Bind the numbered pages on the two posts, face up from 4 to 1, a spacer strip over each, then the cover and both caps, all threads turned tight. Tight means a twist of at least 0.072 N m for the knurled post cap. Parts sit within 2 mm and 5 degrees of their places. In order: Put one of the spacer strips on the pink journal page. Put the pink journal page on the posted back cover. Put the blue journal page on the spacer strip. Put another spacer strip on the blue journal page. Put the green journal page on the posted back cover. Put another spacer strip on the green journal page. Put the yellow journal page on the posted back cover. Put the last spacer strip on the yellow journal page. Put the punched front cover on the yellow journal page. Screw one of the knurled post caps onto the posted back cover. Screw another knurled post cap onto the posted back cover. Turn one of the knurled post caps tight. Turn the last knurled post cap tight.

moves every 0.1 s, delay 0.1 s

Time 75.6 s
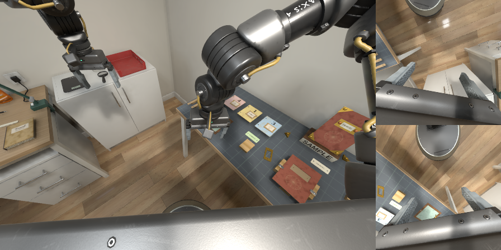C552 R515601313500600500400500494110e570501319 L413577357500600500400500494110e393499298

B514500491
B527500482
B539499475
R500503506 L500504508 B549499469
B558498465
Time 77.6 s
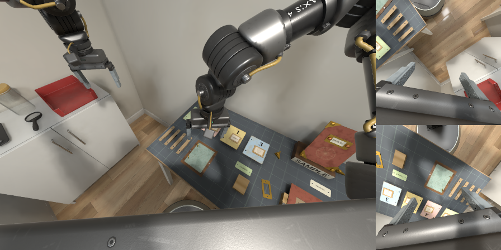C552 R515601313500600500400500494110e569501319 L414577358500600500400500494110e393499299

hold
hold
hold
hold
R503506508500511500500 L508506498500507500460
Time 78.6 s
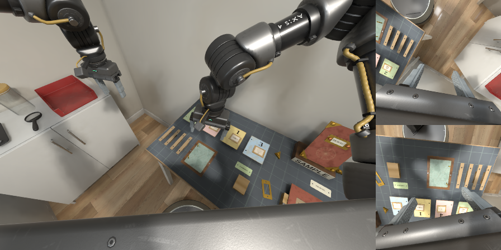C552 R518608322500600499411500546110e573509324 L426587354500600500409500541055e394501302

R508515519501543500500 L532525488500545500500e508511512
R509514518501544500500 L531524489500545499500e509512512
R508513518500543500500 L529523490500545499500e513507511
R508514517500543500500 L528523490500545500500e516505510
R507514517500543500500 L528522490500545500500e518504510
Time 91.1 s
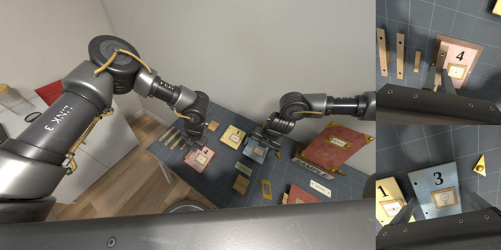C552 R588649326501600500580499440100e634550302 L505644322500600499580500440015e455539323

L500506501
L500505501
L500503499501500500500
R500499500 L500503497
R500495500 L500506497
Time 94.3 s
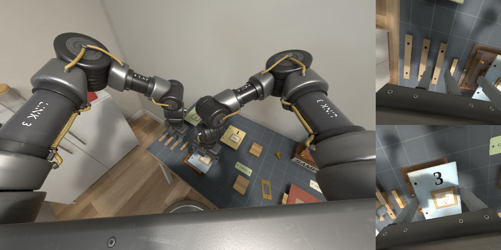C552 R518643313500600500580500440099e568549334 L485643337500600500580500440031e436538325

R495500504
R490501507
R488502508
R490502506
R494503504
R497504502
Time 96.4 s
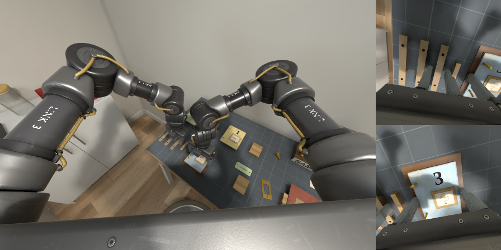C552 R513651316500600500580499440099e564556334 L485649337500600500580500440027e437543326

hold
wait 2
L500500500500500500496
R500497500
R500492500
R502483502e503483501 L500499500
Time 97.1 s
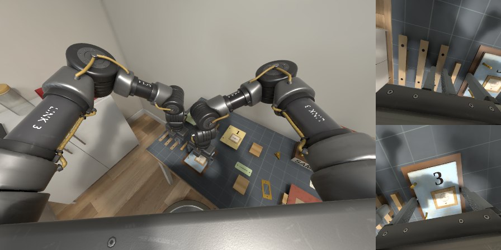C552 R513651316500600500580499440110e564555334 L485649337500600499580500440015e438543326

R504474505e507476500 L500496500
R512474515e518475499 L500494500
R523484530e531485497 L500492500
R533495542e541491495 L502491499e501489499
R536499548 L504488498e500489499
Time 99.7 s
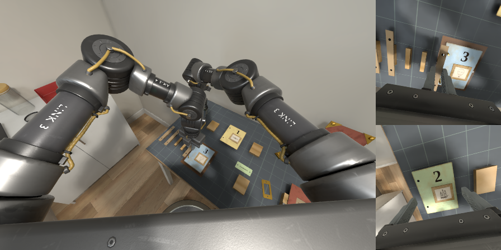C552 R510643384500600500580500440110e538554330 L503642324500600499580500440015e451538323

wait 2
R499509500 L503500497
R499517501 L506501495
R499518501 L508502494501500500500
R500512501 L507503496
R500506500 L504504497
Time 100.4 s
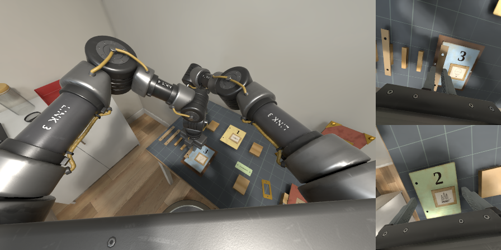C552 R510648384500600500580500440110e535560329 L505643322500600500580500440015e454539323

R500502499500500500486 L502505498
R499500500 L500506499
L500507500
R500500500 L500506501
L500505501
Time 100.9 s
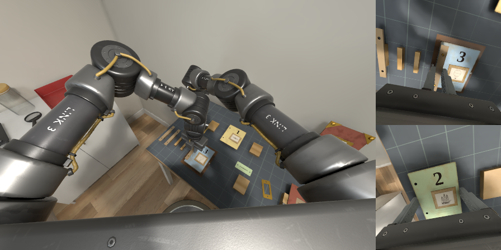C552 R510649384500600500580500440099e534560329 L506646322500600500580500440015e455541323

L500503499
R500499500 L500503497
R500495500 L500506498
R501489499 L500508500
R506483496 L500508501
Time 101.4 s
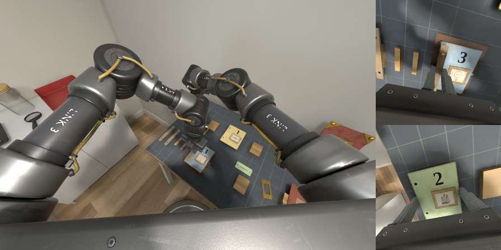C552 R510647384500600500580500440099e535559329 L505648322500600500580500440015e455543323

R513480490 L500506501500500500510
R524483482 L500503500
R533488475e566478509
R540494470e570483505
R541498466e567487500
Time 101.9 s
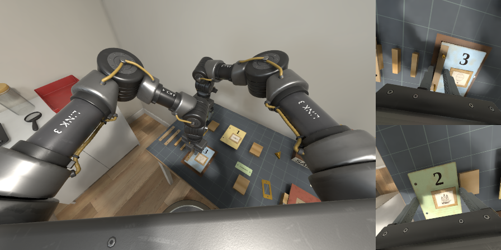C552 R522640376500600501580500440099e561548334 L505650322500600500580500440025e455545323

R539500462 L500496500
R534500458 L500490500500500500505
R525500454 L498481501
R515501450 L493476504
R501500448 L480480514
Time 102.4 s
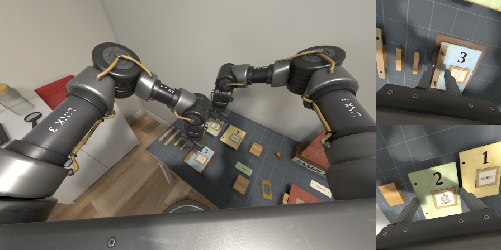C552 R537640355500600501580501439099e586546331 L504644323500600500580500440030e453540323

R490500447e506500498 L467489524
R481500449e494500502 L458496531e463490504
R475501451e484501505 L456500533
R472500453 L458501531
R472502453e469500507 L462504527
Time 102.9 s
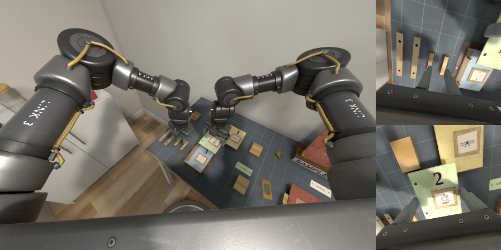C552 R529641330500600500580500439099e584547332 L486641336500600500580500440030e437536325

R475502458e466492506 L470503522
R477503462e466495505 L478504516
R482504470e471502503 L488503508
R487504478e479505502 L496502503500500500500
R494503488
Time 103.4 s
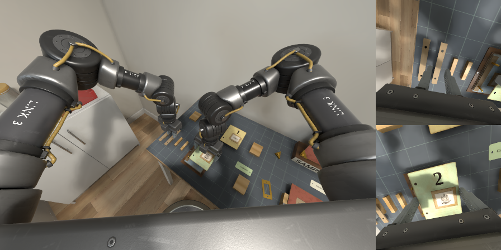C552 R519642314500600500580500440099e569546334 L477643343500600500580500440030e430537325

R498501495
hold
hold
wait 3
R495500504
R490501508
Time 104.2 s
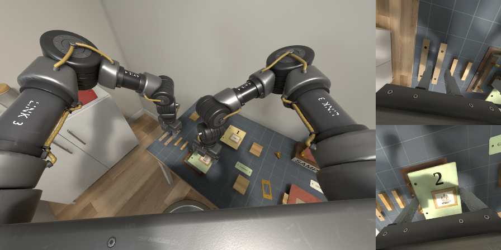C552 R517643313500600500580500440099e567547334 L477643343500600500580500440030e430537325

R488502509
R490502507 L499501500
R494503504 L500508501
R497504502 L501516501
R499506501 L501517501
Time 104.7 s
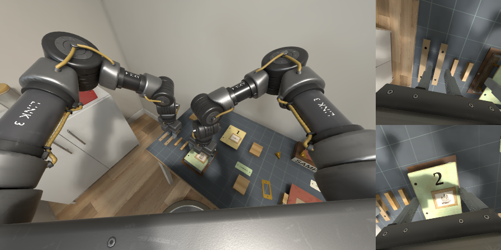C552 R513644316500600500580500440099e564548334 L477646343500600500580500440030e431539325

R500507501 L501512501
R500507500 L500506500
R500506500 L500503500500500500482
R500503499
R501502498 L500500500
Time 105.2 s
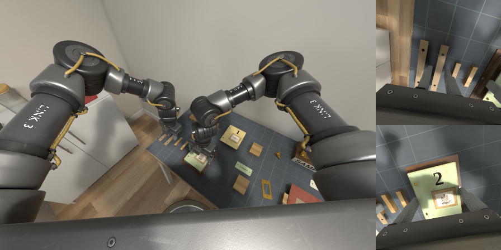C552 R513647316500600500580500440099e564550334 L477649344500600500580500440028e431542326

R501504498
R500507500
R500507501
R500505501500500500511 L500499500500500500496
R500502500 L500496500
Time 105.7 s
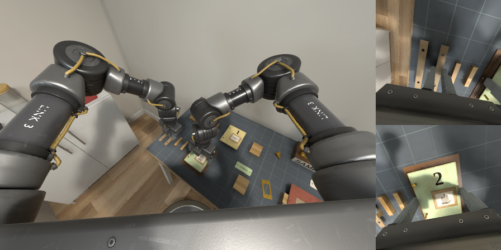C552 R513649316500600500580500440103e564552334 L477649343500600500580500440015e431542326

L500493500
L501490499
R500499500 L502490498
R500495500 L506488495
R501488501 L510487492
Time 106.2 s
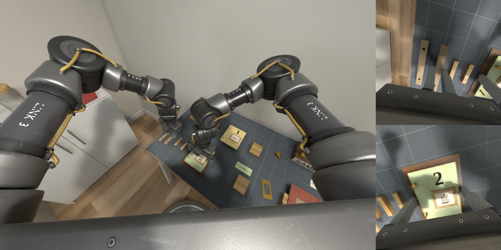C552 R513649316500600500580500440110e564552334 L478645343500600500580500440015e431539325

R507480504 L514488489
R516476509 L517490486
R531482518 L522494483
R545492526e550488493 L526497481
R553499531e556493490 L527500480
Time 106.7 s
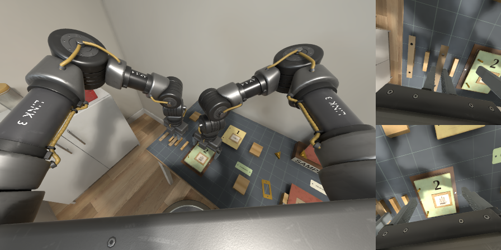C552 R524641323500600500580500440110e578544333 L487640336500600500580500440015e438536325

R553500531e555496487 L526501482
R553499532e552496485 L523501482
R552501530e549497483 L521503482
R551501530500499500500e541497483 L519502485
R548503528 L515503488
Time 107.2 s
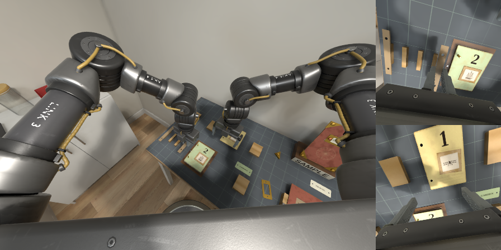C552 R550641338500600500580500440110e602543325 L498641327500600500580500440015e447538324

R540503524 L513502491
R528506516 L510503492
R514504509 L506501495
L502500498
hold
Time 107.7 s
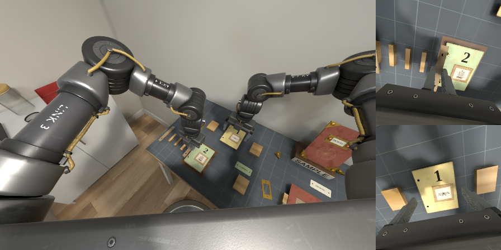C552 R562643345500600500580500440110e610544321 L503642324500600500580500440015e451539324

hold
hold
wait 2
R500500500 L503500497
L506501495
L507502494
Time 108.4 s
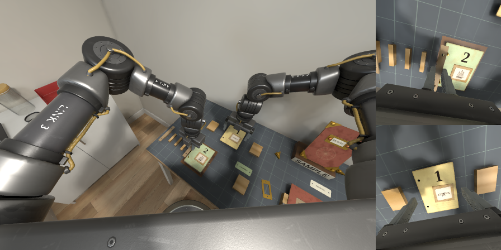C552 R562643345500600500580500440110e610544321 L503642324500600500580500440015e452539323

R500501500 L506503496
R500509500 L504503497
R499517501 L502504499
R500518500 L500506500
R500512501 L500507501
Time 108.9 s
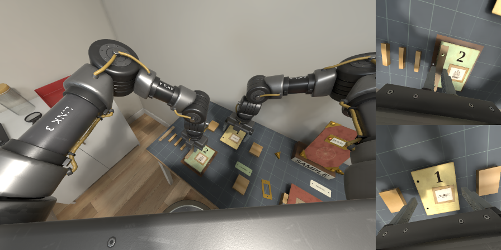C552 R562647345500600500580500440110e609547322 L506644322500600500580500440015e454541323

R500505500 L500506501
R499502499500501500486 L500504500
L500503498
R500500500500500500500 L500503497
L500505498
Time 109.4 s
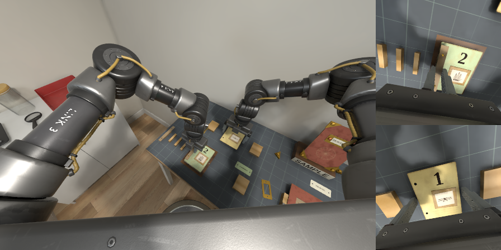C552 R562649345500600500580500440100e609548322 L506646322500600500580500440015e455543323

L499508500500500499510
hold
L499504501
hold
R499498500
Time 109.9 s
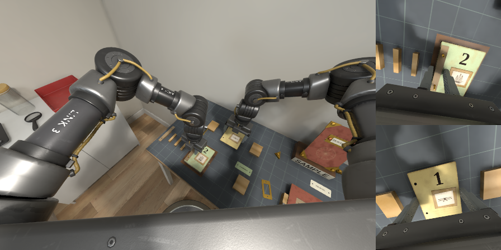C552 R562649345500600500580500440099e609548322 L505649322501600500580499440026e454545323

R500493500
R498487499 L500499500
R492481494 L500494500
R483478487 L499488500500500500505
R469482477e483487508 L491481506e491482500
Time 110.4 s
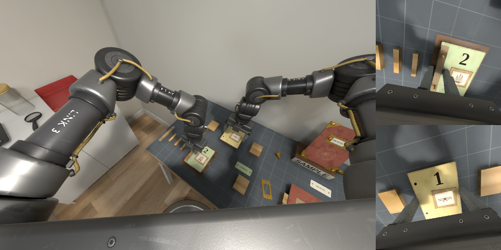C552 R560644344500600500580500440099e608544322 L505647322501600500580499440025e454543323

R458491469e473494513 L481479513
R452498465e464500516 L467485524
R450500464e458501517 L456494531
R450500464 L451499537
R451500464 L450500537
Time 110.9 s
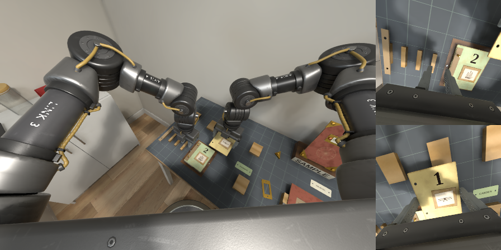C552 R539641329500600500580500440099e590543330 L492641332501600500580499440030e439536325

R455503466 L452502535
R459503469 L454502534
R467504476 L463504527
R477504483 L473505519
R488503491 L487503510
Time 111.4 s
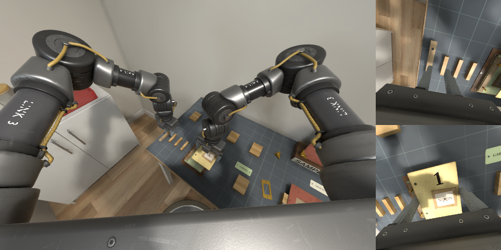C552 R520642314500600500580500440099e570547334 L471642348501600500580499440030e425537325

L496501504
hold
R501500500
hold
hold
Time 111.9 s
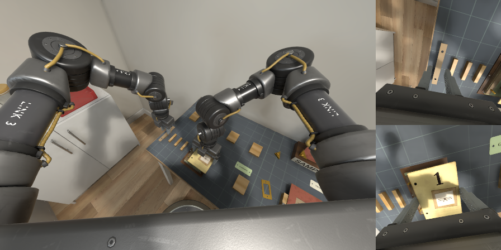C552 R518643313500600500580500440099e568547334 L468643350501600500580499440030e424538325

hold
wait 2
R495500504500501500500
R490501507
R488502509
R491503507
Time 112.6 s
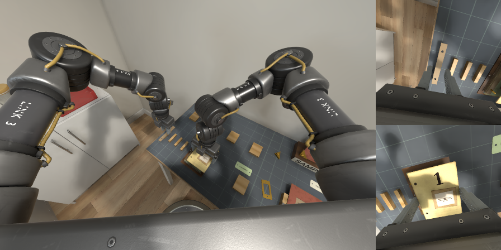C552 R515643314500600500580500439099e566548334 L468643350501600500580499440030e424538325

R495503504
R498504501
R500506501501500500500
R500507501
R500506501
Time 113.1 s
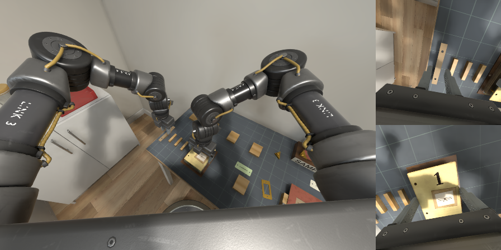C552 R514645316500600500579500439099e564550334 L468643350501600500580499440030e424537325

R500505500
R500503498
R500503497
R500504498
R500505500499500500511e500502500
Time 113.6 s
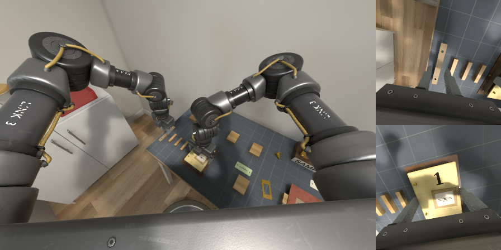C552 R513648316500600501579501439099e564552334 L468643350501600500580499440030e424538325

R500504501e500499501
Re500498501
hold
R500498500
R500492500
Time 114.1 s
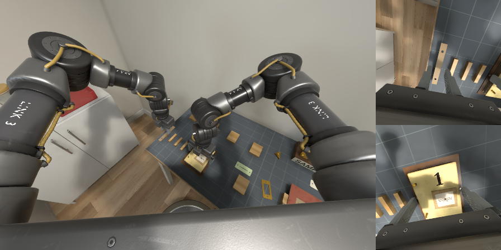C552 R513649316500600500579500439110e564551334 L468643350501600500580499440030e424537325

R502484500
R512476500
R526473500
R543480500
R555491501
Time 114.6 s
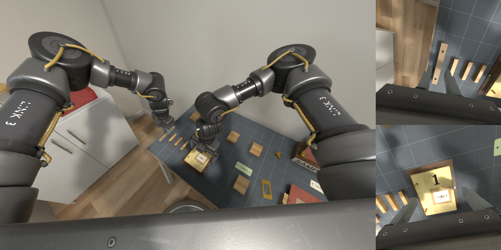C552 R520639316500600500579500439110e575543333 L468643350501600500580499440030e424537325

R562498500
R562499500e563497481 L501501500
R563499498e564495476 L501509500500500501500
R562498497e565497470 L501516500
R562498495e566500464 L501517500
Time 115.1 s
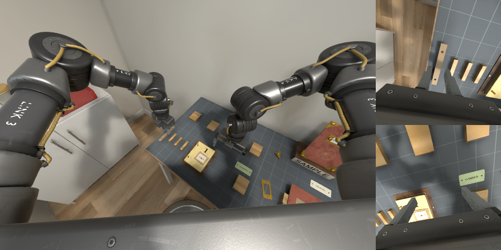C552 R550638316500600500579500439110e607542323 L469645350500600500580500440030e425540325

R563499493e563502458 L501512501
R563499490e561502452 L501505501
R561499486e558503447 L500502500501500500482
R559499482
R559498480
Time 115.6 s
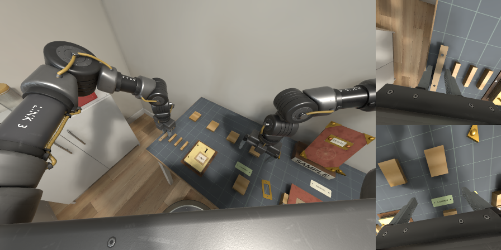C552 R580637311499600500579500439110e636543299 L469649350500600500580500440029e426542325

R558499476
R556499473
R554499469
R551499468 L500499500500500500496
R543499470 L500498500
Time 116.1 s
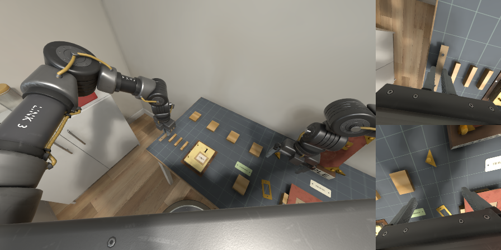C552 R607637299499600500580500439110e655550262 L469649350500600500580500440015e426542325

R534500475 L500496500
R528500478e505510455 L499495500
R532500476e502504451 L500494500e499497499
R541499470e500498442 L502491499e501491499
R549499464e497491437 L505489496
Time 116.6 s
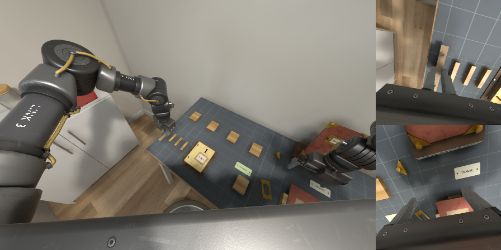C552 R625637286499600500580500439110e658555235 L469648350500600500580500440015e426541325

R551499463e493481441 L508485493
R552500464e491475449 L513487489
R552499467e490468461 L517490486
R553499469e490467472 L522495483499500500500
R555499471e491473478 L526496481
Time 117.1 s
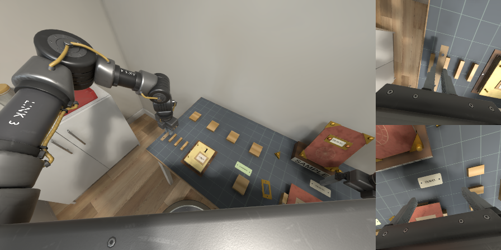C552 R650636269499600500579500439110e654542212 L475641345500600500580500440015e429536325

R556500472e493485483 L528499479
R557500475e496494489 L529500478
R558500477e499497497 L529500478
R558500479e502500506 L528501478
R559500481 L526501480
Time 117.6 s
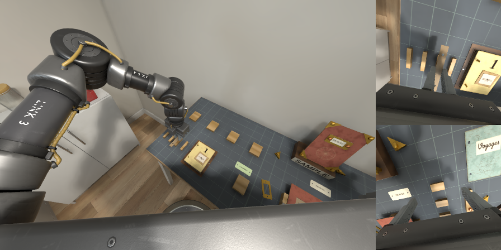C552 R678636256499600500579500439110e652538209 L488641335500600500580500440015e440536325

R560501483 L525502481
R557506485 L522503483
R553515487 L519503485
R543522490 L515502488
R527525494 L512502491
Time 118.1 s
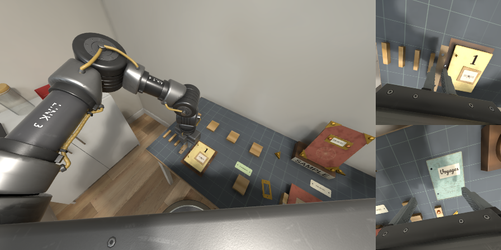C552 R706639248499600500579501439110e656543225 L500642326500600500580500440015e449538324

R512520497 L508502494
R503511499 L504501496
hold
hold
hold
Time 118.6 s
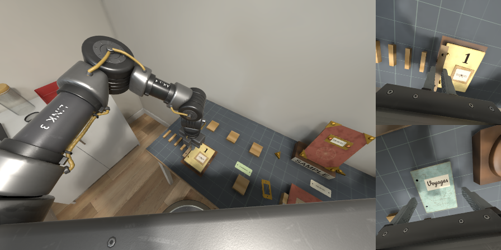C552 R711646247500600500579500439110e657547229 L503642324500600500580500440015e451539324

hold
hold
hold
hold
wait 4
R499509501500499500500 L503500498
